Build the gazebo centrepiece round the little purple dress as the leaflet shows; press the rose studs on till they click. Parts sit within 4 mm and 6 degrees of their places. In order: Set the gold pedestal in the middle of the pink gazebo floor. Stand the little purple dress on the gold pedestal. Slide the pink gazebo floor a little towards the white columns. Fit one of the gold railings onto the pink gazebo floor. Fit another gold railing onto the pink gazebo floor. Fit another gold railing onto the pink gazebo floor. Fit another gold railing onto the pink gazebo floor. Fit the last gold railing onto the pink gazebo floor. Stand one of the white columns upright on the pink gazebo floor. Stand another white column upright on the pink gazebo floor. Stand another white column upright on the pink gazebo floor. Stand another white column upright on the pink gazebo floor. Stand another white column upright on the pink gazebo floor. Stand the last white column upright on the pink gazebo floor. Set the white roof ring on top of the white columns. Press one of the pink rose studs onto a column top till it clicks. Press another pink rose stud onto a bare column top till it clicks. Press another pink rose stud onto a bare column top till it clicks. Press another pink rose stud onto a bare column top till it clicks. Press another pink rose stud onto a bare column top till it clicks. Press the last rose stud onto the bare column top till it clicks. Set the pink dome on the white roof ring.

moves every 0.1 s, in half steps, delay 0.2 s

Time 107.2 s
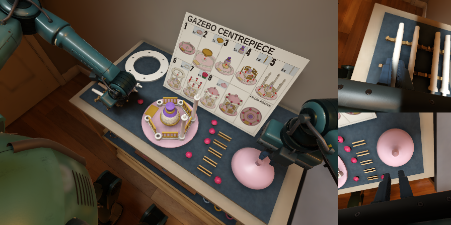C558 R570618289501600501583500444017e568561214 L446650355458586529554498584013e410563365

L543458410477490451500
L549458413477490448500
L557458418477492448500
L565458422480492449500
L572456427482492448500e484504501
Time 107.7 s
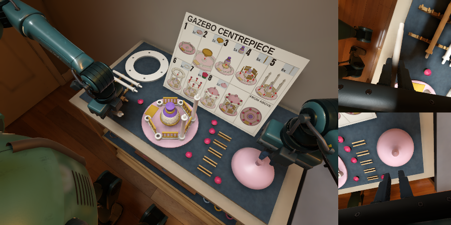C558 R570618289501600501583500444017e568561214 L457639332499600507545494589013e397561365

L577456431483492447500e496506500
L581458440483494447500e499516503
L583460451485494446500e501528506
L584466472485494446500e496540505
L583472489488496446500
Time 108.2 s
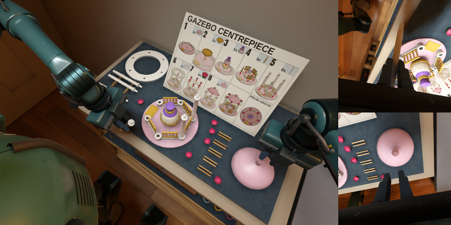C558 R570618289501600501583500444017e568561214 L477627315545589494535490593013e396564366

L573484511489496452500
L561494523492496460500
L541512524496498474500
L524520516500498486500
L510516508500498493500
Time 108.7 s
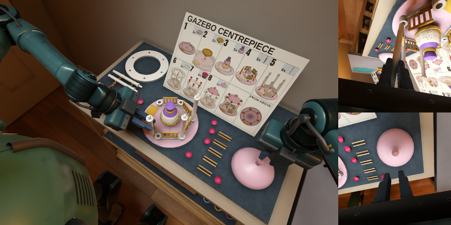C558 R570618289501600501583500444017e568561214 L494624316574566488527487595013e393577366

hold
L500502500500500500500
L500500500
hold
L500504500
L501508497
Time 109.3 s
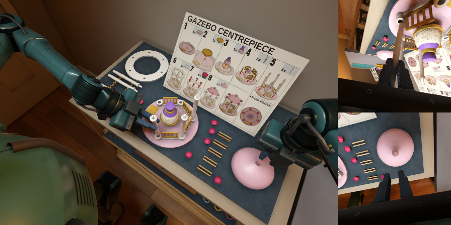C558 R570618289501600501583500444017e568561214 L495626316576563488526486596013e393580366

L500510496
L499510498
L500506496
L499502494
L497502492
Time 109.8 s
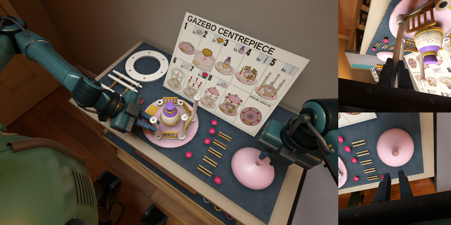C558 R570618289501600501583500444017e568561214 L495628316576563488526486596013e393582366

L499502494498502501500
L499504498494502501500e498490501
L500506504492500503500
L501508506489500502500
L501508506490500504500
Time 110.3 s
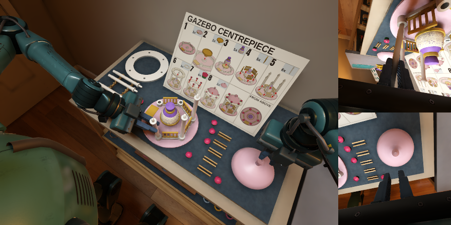C558 R570618289501600501583500444017e568561214 L495628316576563487526488596013e393582366

L501506506492500503500
L501506506492500503500
L503508508492500503500
L503508508492500503500
L501508506494500501500
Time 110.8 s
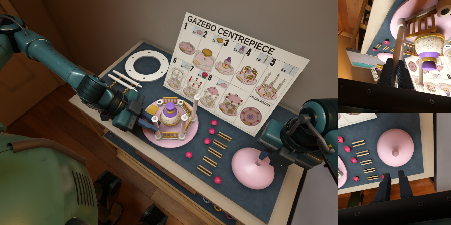C558 R570618289501600501583500444017e568561214 L496630318575564482527495596013e392581366

L500506507496500500500
L500506504496500500500
hold
L501502502
hold
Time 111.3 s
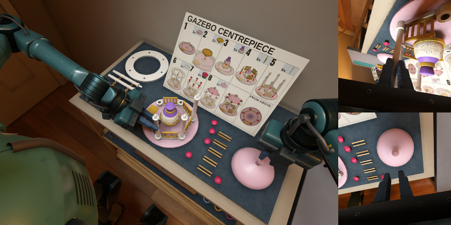C558 R570618289501600501583500444017e568561214 L496632319574564479527500596013e391581366

hold
L500500500500500500510
L500500500500500500513
hold
hold
hold
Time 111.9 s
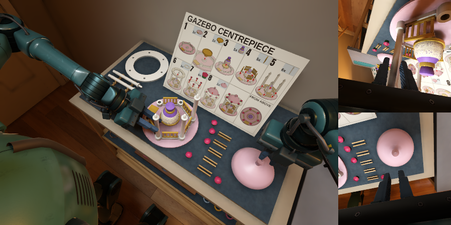C558 R570618289501600501583500444017e568561214 L496632319574564479527500596026e391581366

hold
hold
hold
L484486505
L469478515501500506500
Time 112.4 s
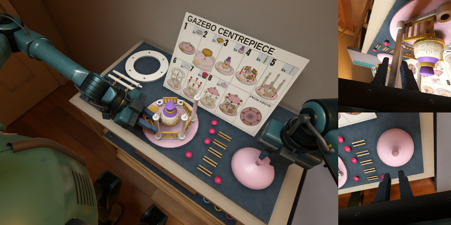C558 R570618289501600501583500444017e568561214 L496632319574564479527500596026e391581366

Re500502500 L460488534505504520500e481430500
L460506553510508536500
L462520571515510547500
L463528577518512555500
L463530577519512557500
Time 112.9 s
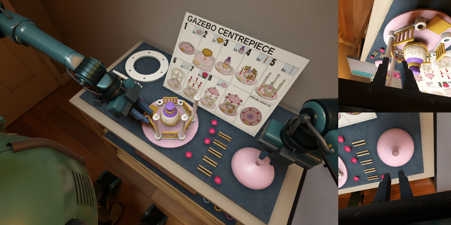C558 R570618289501600501583500444017e568561214 L487631330557580482531499595026e388565366

L463526577519512557497
L461526578520510556500
L462524580522510555500
L462522580524512554500e572478491
L463520581525512552500
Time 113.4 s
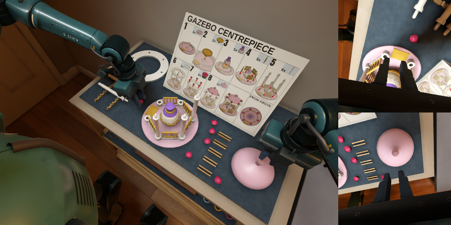C558 R570618289501600501583500444017e568561214 L477639351509599495541500591023e403558365

L463518581527512551500
L463518581528510553500
L465516583530510552500
L468514581530512548497e563534487
L470514573527512544500
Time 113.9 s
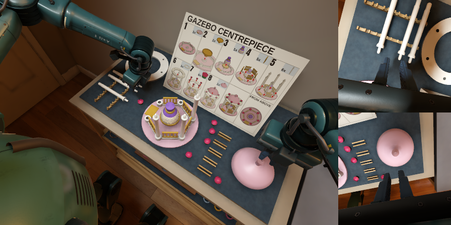C558 R570618289501600501583500444017e568561214 L468644373464591521550500586023e422557361

L474516561523510537500
L481518545519506526500e532536492
L487520529512504516500e512542500
L492514514
hold
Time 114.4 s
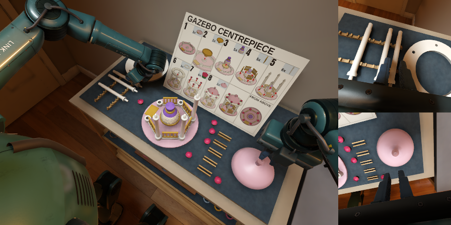C558 R570618289501600501583500444017e568561214 L462648387442571539556500583020e431567359

hold
hold
L498512501
L495524503
L495530503
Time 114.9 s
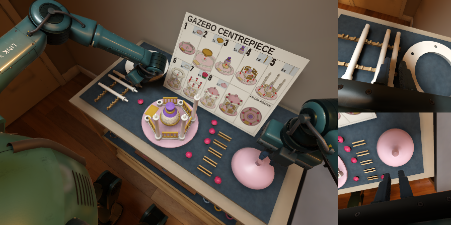C558 R570618289501600501583500444017e568561214 L462649387442571540557500582020e431569359

L495530503
L497526502
Re500500500 L497520502e497522502
L498510501
L498504501
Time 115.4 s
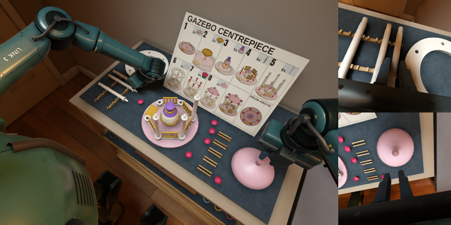C558 R570618289501600501583500444017e568561214 L461656388442571540557500582020e431574359

hold
L500500500500500500488
hold
hold
hold
hold
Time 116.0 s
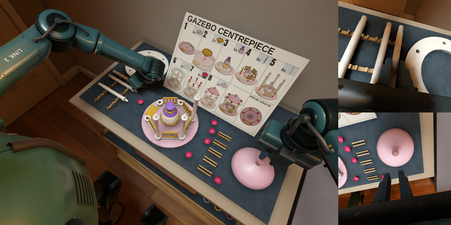C558 R570618289501600501583500444017e568561214 L460657388442571540557500582013e431574359

hold
L499480498498502497500
L499462498494502490500
L502454496485502476500
L509456492478504464500
L527450483474508455500
